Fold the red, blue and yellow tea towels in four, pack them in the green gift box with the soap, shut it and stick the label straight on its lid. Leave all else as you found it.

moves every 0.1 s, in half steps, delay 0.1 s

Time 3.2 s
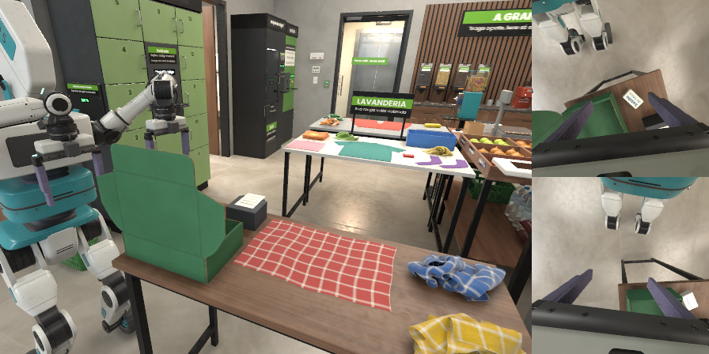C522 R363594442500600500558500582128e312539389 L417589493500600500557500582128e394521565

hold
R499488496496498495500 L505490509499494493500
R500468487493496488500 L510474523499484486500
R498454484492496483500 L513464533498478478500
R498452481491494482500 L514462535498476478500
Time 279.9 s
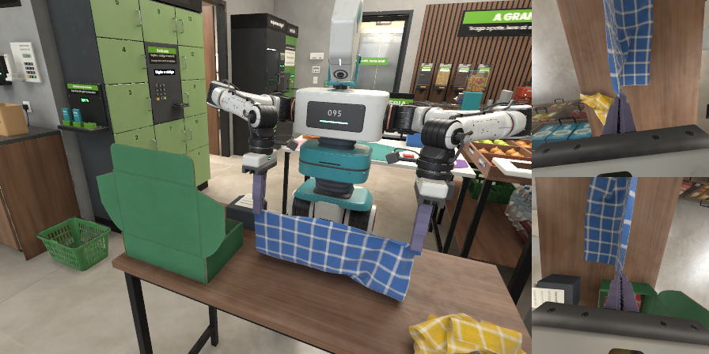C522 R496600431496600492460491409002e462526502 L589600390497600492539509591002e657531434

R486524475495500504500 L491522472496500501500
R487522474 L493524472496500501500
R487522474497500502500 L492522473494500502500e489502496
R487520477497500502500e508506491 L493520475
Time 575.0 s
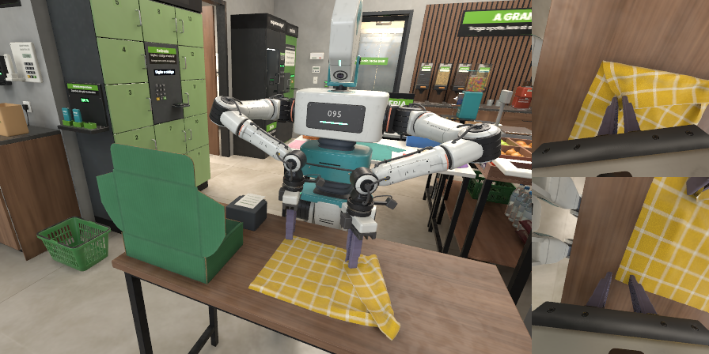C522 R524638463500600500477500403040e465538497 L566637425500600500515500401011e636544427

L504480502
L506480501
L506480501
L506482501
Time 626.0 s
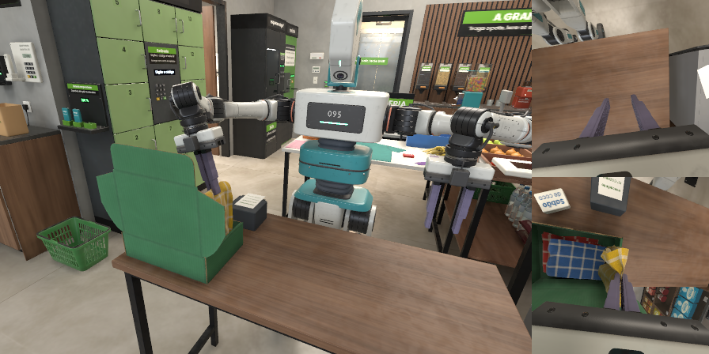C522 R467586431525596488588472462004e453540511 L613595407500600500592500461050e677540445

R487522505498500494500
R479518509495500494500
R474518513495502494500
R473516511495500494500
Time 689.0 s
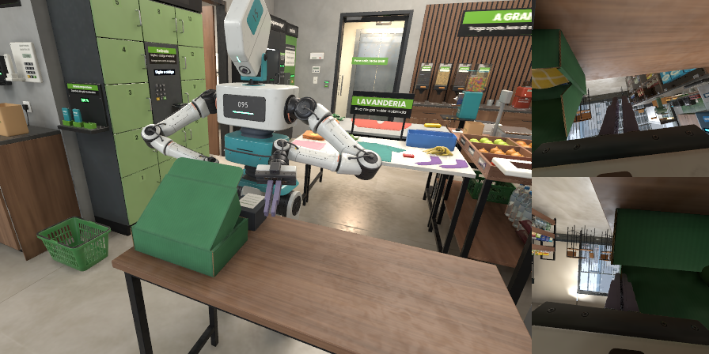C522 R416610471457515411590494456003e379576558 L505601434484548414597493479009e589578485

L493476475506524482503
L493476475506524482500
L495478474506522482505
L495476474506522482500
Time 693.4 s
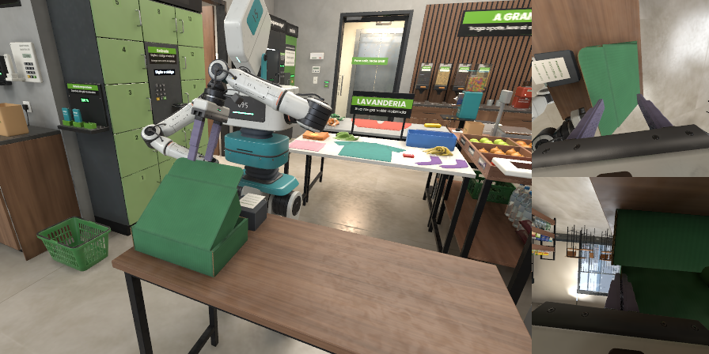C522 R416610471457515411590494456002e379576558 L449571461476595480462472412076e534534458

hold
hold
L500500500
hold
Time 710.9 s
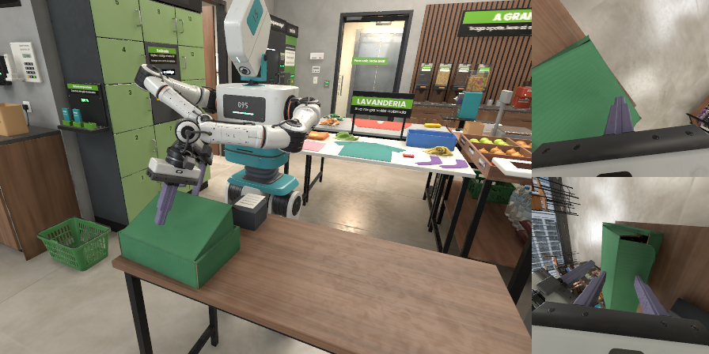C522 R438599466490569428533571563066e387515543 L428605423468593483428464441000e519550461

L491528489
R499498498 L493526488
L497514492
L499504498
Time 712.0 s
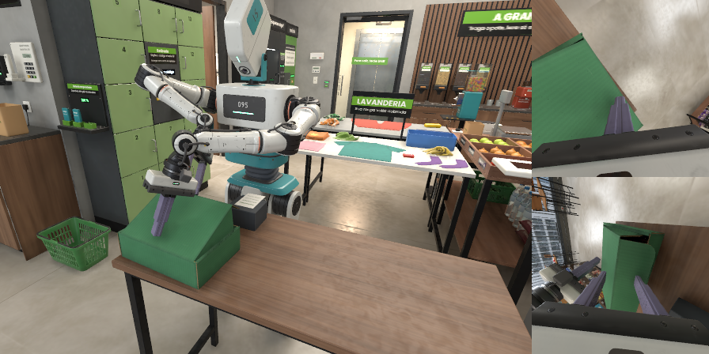C522 R438598466490569428533571563066e387515544 L426612420467593483428464441000e517553463

hold
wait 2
L500502500
L499504498
L499506498
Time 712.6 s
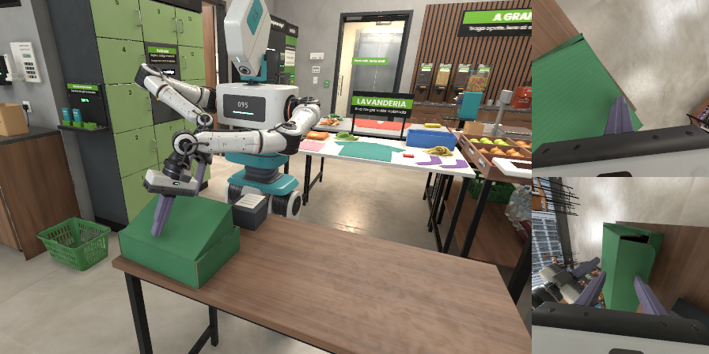C522 R438599466490569428533571563066e387515543 L426612420467593483428464441000e516553463

L497506500
hold
L499504498
hold
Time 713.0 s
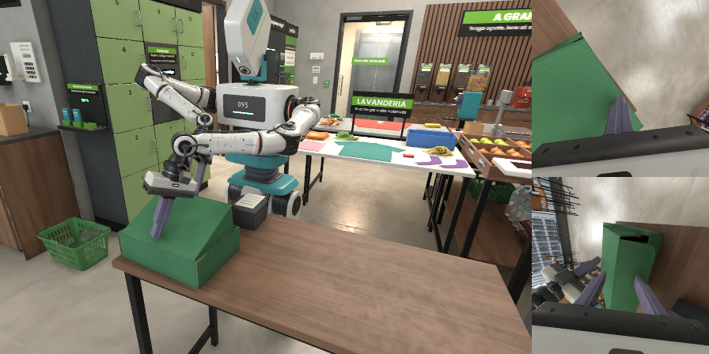C522 R438599466490569428533571563066e387515543 L426613420467593483428464441000e516553463

L500502500
hold
L500500500
hold
L499502498
L499504498
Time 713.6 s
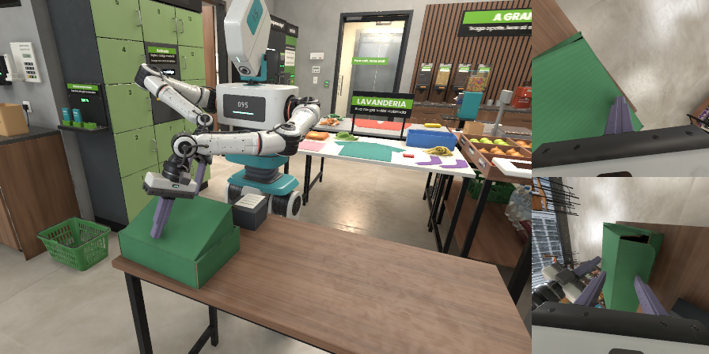C522 R438599466490569428533571563066e387515543 L425613420467593482428464441000e516553463

L497506500
hold
L500504500
L499504498
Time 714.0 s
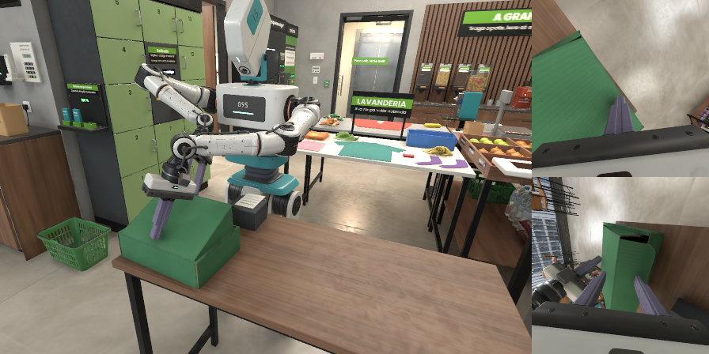C522 R438599466490569428533571563066e387515543 L425614420467593483428464441000e515554463

L499504498
L497504500
L497506500
hold
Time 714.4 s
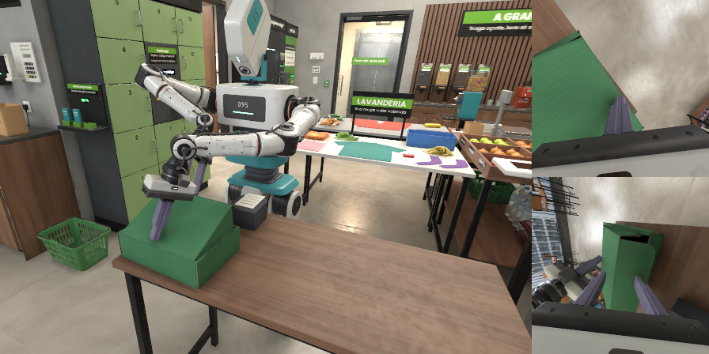C522 R438599466490569428533571563066e387515543 L425615420467593482428464441000e515554463

L497508500
hold
hold
L499508498
L499510498
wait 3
R498504497
R498508494500498500500
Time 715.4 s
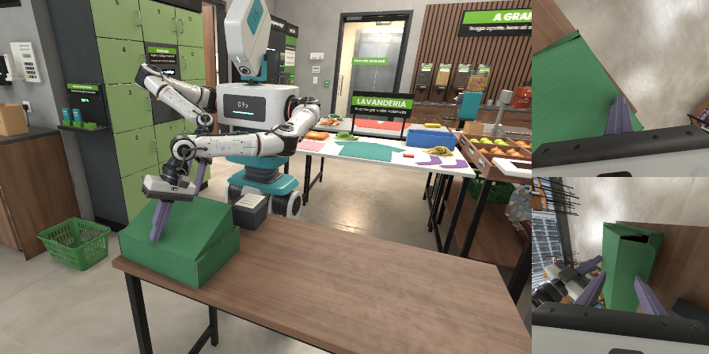C522 R438599466490569428533571563066e387515543 L425615420467593483428464441000e514554464

R495508491 L497510500
R494508489
R494506489500500500500
R494506489 L499510498
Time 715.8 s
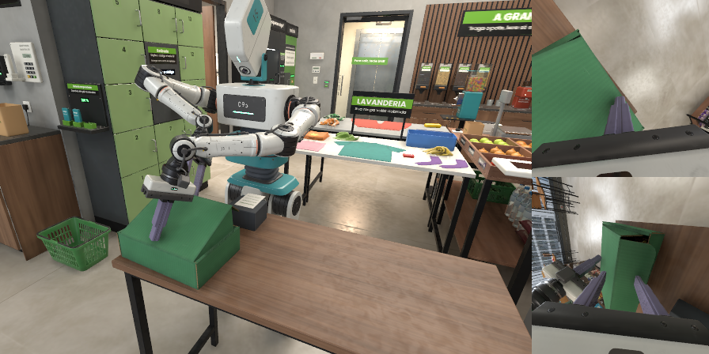C522 R438600465491569428532570563066e386516543 L424615420467593482428463441000e514554464

R494506489
R493506491
R494506489
R493506488 L500512500
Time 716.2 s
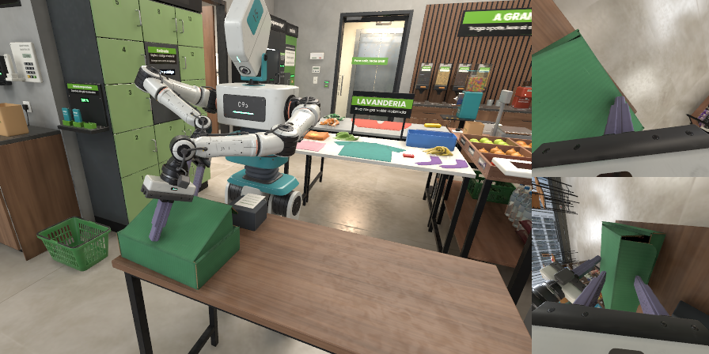C522 R437601464491569428532570564066e386517543 L424615420467593482428463441000e514554464

R493506488
R493504488
R492504486
R492504486 L500512500
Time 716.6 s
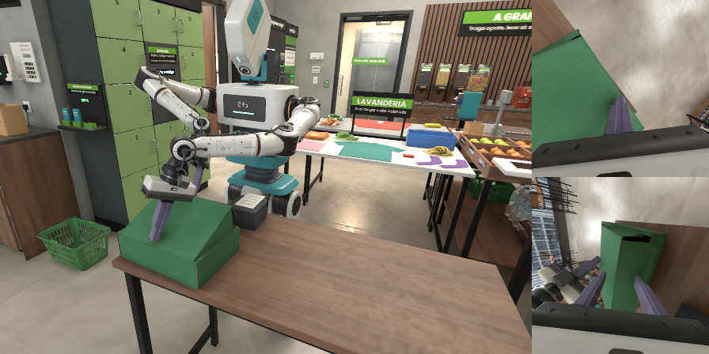C522 R436602463491569429532570564066e386517543 L424615420467593482428463441000e514554464

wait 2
L500512500
L500514500
hold
R495498491
R493498488496500501500
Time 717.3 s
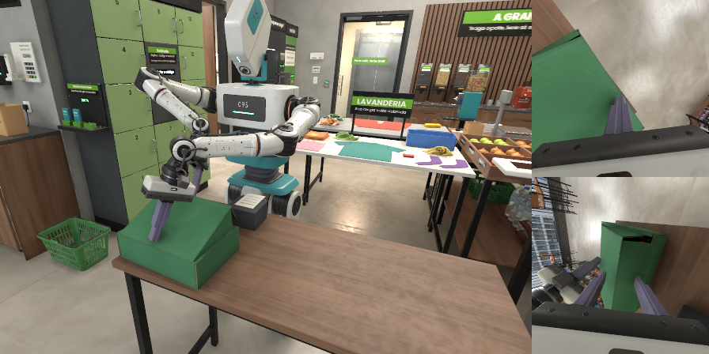C522 R436603462491569429532570564066e386518542 L424615419467593482428463441000e514554464

R493498485
R493500485
R493500485
R492500486
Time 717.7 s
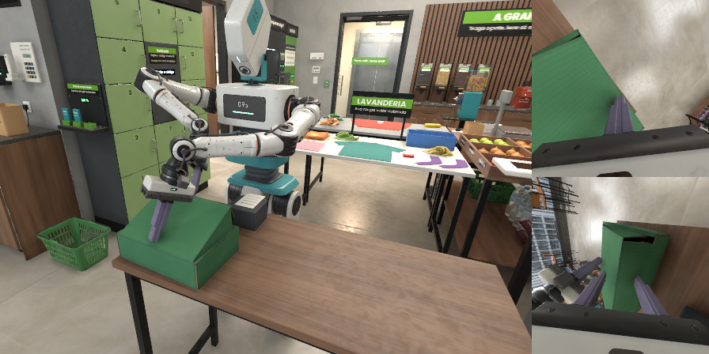C522 R435602460491569428532571563066e386518542 L424616419467593482428463441000e514554464

R493500488
R492498486 L501510504
R492498483 L499510506
R491498482 L499512506
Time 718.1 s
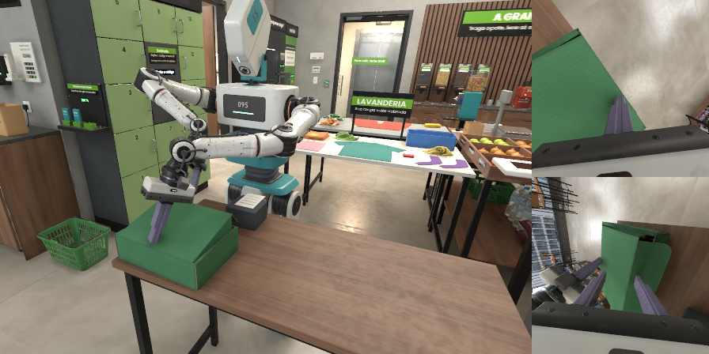C522 R435603459491569428532570564067e386518542 L424616419467592482429462441000e514555464

R490498480 L499514506
R490498480e503500498
Re503500498 L501516507
hold
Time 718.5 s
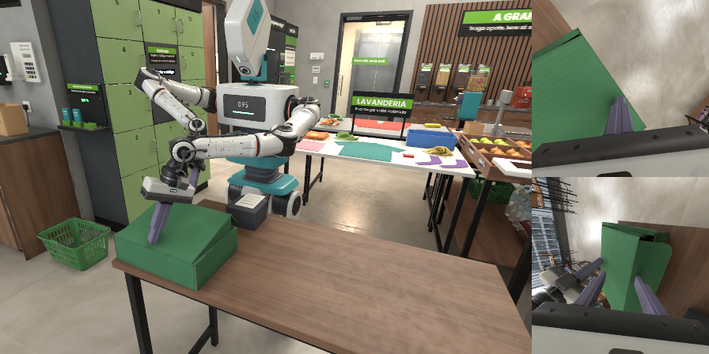C522 R434603458491570429532570564067e386518542 L424616418467592481429462441000e514555464

L499516508
hold
L499516508
R493498488
R495488497
R496478508496500501495
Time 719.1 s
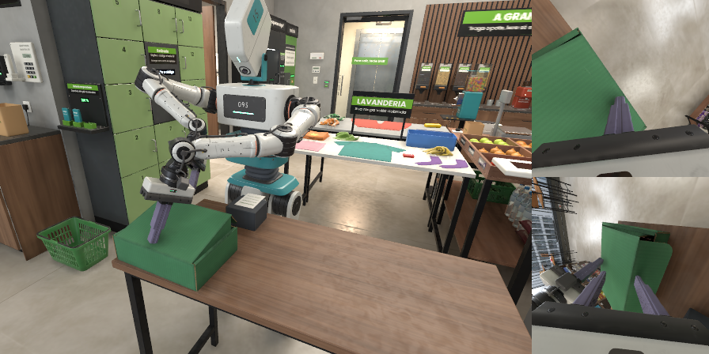C522 R434602458491569429532570564066e386517542 L424616418467592481429462441000e513555464

R503476520508498497500 L499516506
R507474522518498491491 L498514504
R510470523524498489500
R509474521526498487500 L499512506
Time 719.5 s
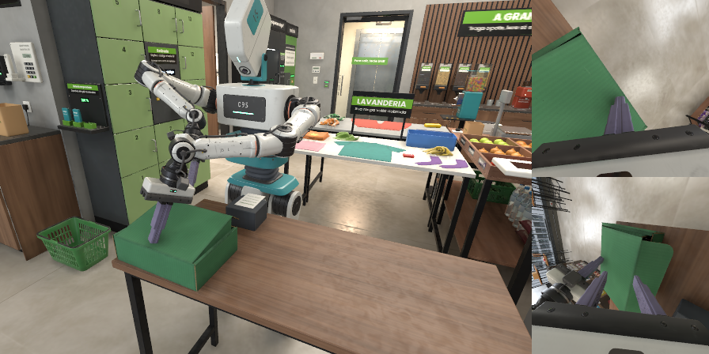C522 R435595463495577436535561571057e386509548 L424616419467593482428463441000e513555464

R503484508526498487505
R496496495526500487510
R494502489524500489500e504506492
R496502488524500489512e505514486
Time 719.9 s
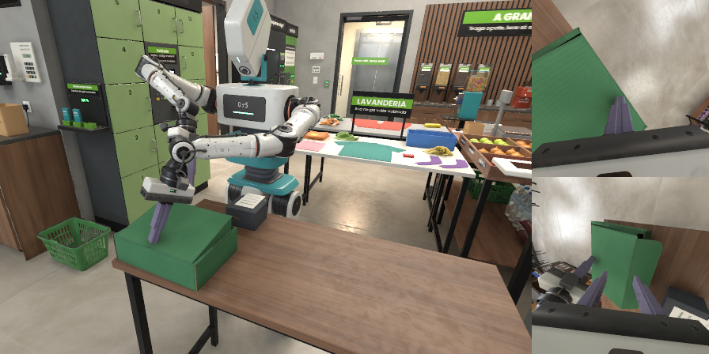C522 R435593463502587450539545580067e386507549 L424616419467593482428463441000e513555464

R496502488524500489500e502522483
R494502489525500486505e502526480
R494500489526500487500e506528478
R495500491523500490500e509528475 L499514506
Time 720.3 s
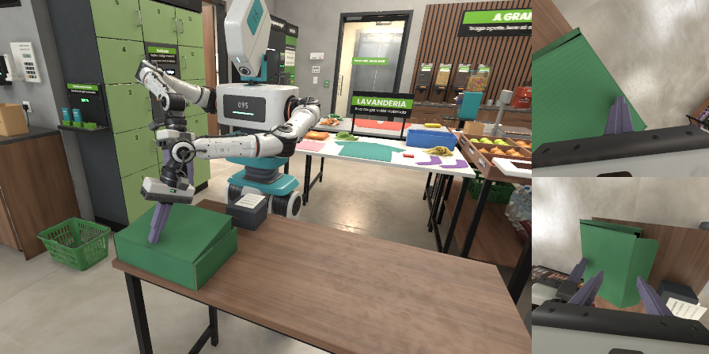C522 R434593460512594470542523588077e387513544 L424616419467593482428463441000e514555464

R498502494512500493500e506516485
R499502498
R497500500500500500500
hold
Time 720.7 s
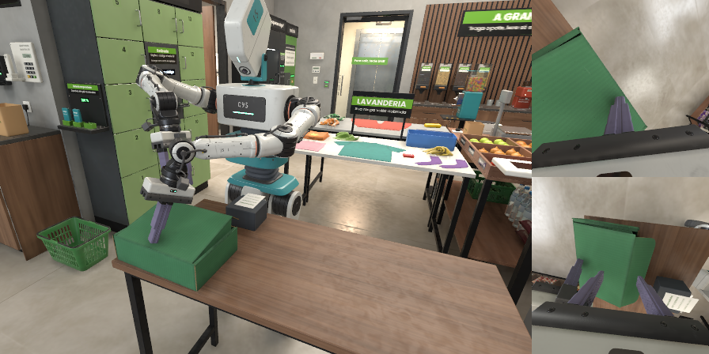C522 R434593460515596475543516589077e388515542 L424616419467593482428463441000e514555464

hold
L498494501
R500502500 L498486504502502499500
L496484498495512497500
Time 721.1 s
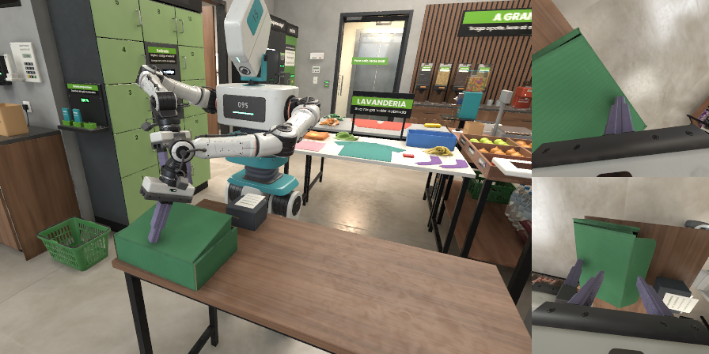C522 R433593460515596475543516589077e388515542 L424615419467593482428463441000e513554464

L497488492488526494500
L497490490485530494500
L496494488485530494500
L496492488485530494500
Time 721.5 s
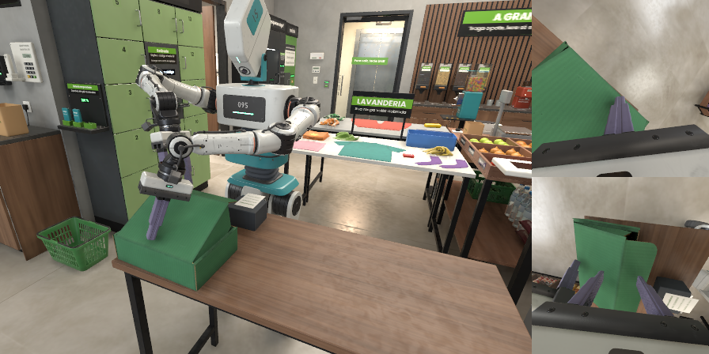C522 R434593460515596475543516589077e388515542 L423613417468592480416462462000e512552464

L496492488485530494510
L495492491485530494500
L495494491485530494520
L495496491486530495500
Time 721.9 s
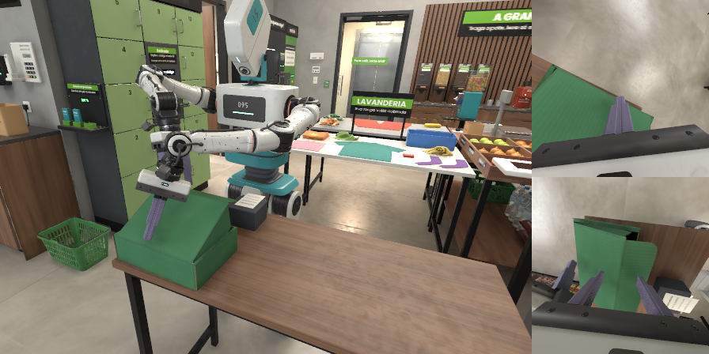C522 R433593460515596475543516589077e388515542 L422611415467592477408464487003e511551465

L497496492486530495527
L497496492485530494500
L495496491485530494522
L496498495485530494500
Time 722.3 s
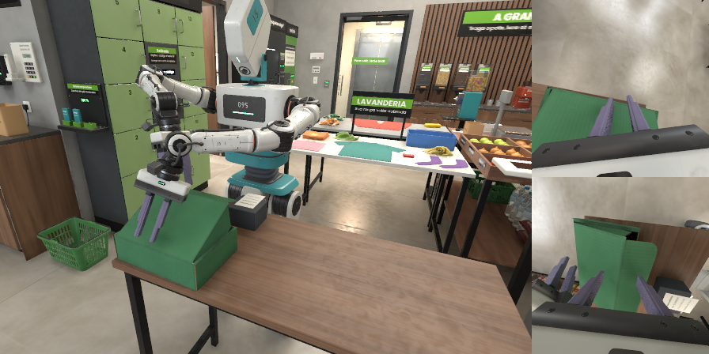C522 R434593460515596475543516589077e388515542 L421610413466591475406467509040e511551464

L499502498485530494522
L499504498485530494500
L500502497485530494523e512498496
L499502498486530495500
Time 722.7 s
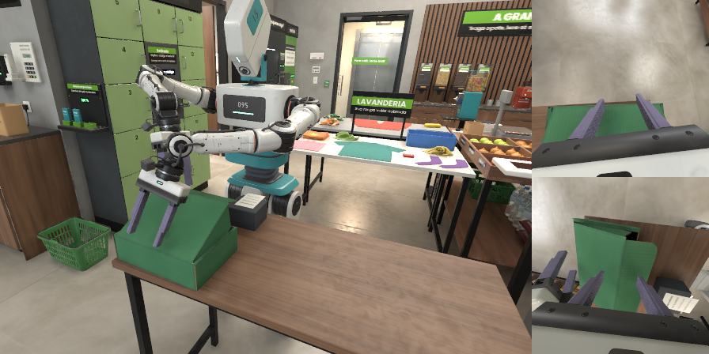C522 R434593460515596475543516589077e388515542 L421611413464589473410474535083e512552464

L497504500486528495508
L492520496492518496500
L488534491497506500507
L484540492
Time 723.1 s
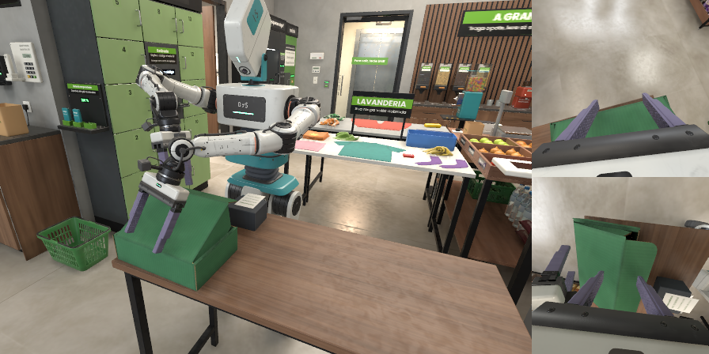C522 R434593460515596475543516589077e388515542 L420613412462588472416480551108e513552464

L484542492500498500506
L484540490
L485538491500500500500
L491524495
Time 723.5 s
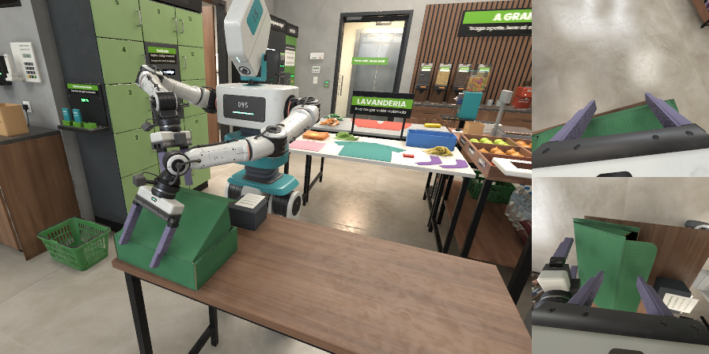C522 R433593460515596475543516589077e388515542 L416622410462588472416480551114e506556468

hold
hold
hold
hold
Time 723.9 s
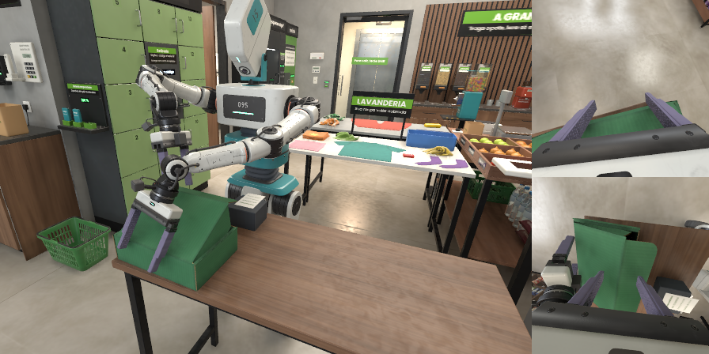C522 R434593460515596475543516589077e388515542 L415624409462588472416480551114e503557470

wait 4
R504502505 L504498505
R506502511500500500503 L505498509
R507502512503500500500 L506500511
R507504512503500500504 L506500511
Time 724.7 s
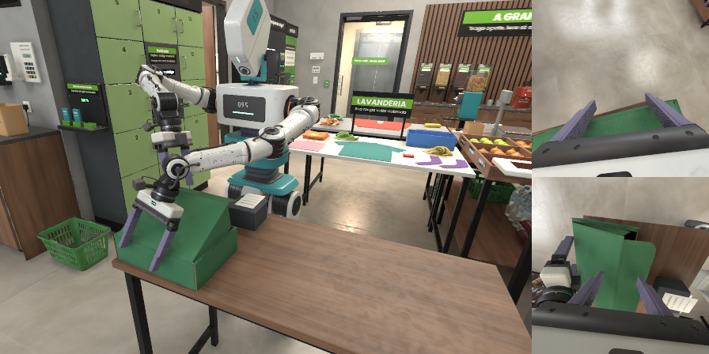C522 R434594461515596475543516589077e388515542 L416624411462588472416480551114e506558468

R509504511 L506500511
R507504512502500499506 L504502512
R507504512 L506502511500500500500
R507504512 L506502511
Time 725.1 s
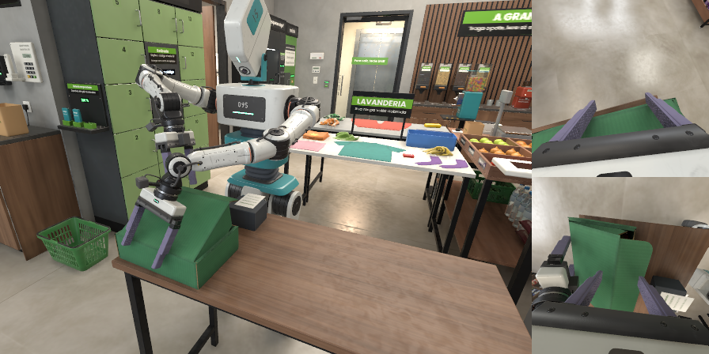C522 R436595464516596477543515589083e387515543 L417623413462588472416480551114e510558466

R507502512 L506502511
R507502512502498499500 L504502512e513494495
R507504512 L505502513500500500500
R507506512502500499504 L506504511
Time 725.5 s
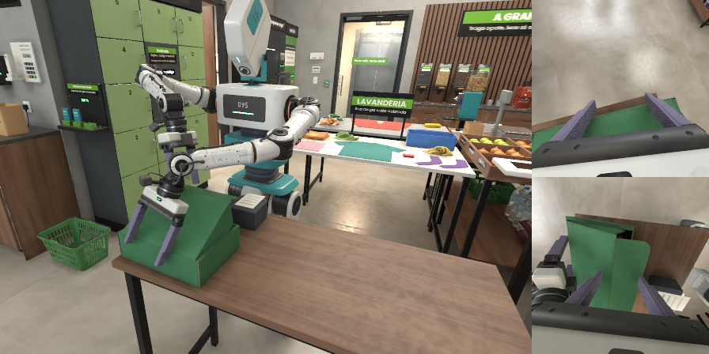C522 R437595466516596477543514589083e387515544 L418623414461588471416480551114e512557465

R507504512 L506504511
R507502512503500500505 L507504512
R507504512 L505504513
R509504511 L504506512
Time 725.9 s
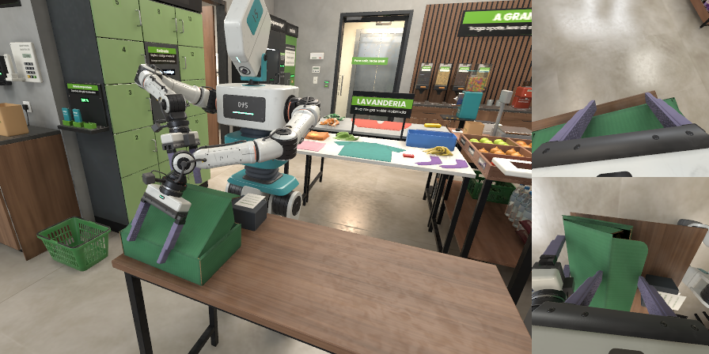C522 R439596469516596478543513590083e386514544 L419623416461587471416480551114e515557464

L503506508
hold
hold
hold
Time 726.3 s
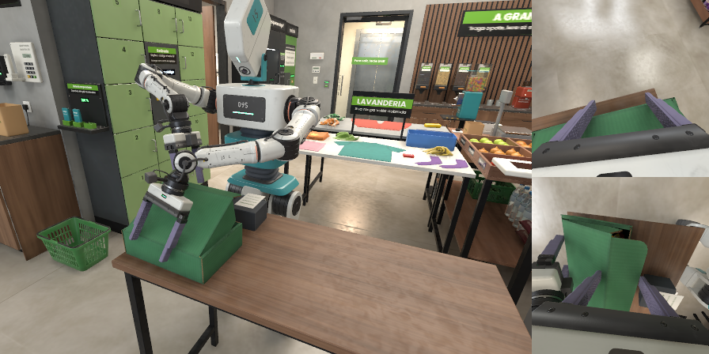C522 R440596471516596479542513590088e386514544 L420623418461588471416480551114e516557464

hold
R499502496502500499497e503496500
R498502494502500499496
R497502492
R497504492
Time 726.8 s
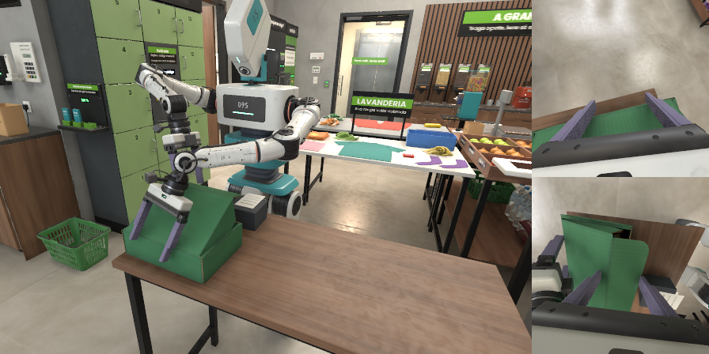C522 R440597470517596479543512590088e387514544 L420623418461588471416480551114e516557464

R497506492496500501500
R498508494492500503510
R498510494491500505500
R498512494491500505508
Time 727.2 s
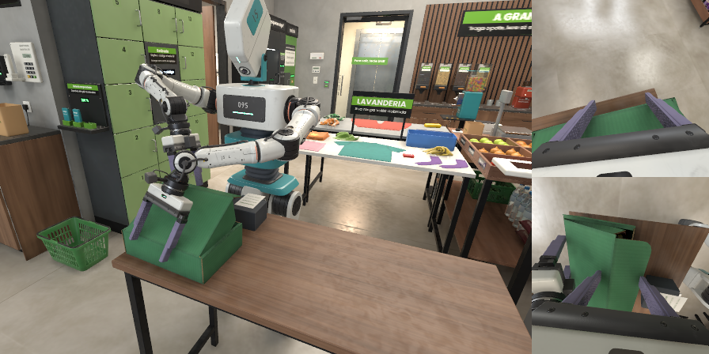C522 R439598468515596476542515589084e387514544 L420623418461588471416480551114e516557464

R496514495491500505500
R496518495488500504500
R498518494487500505496
R498516494488500507500
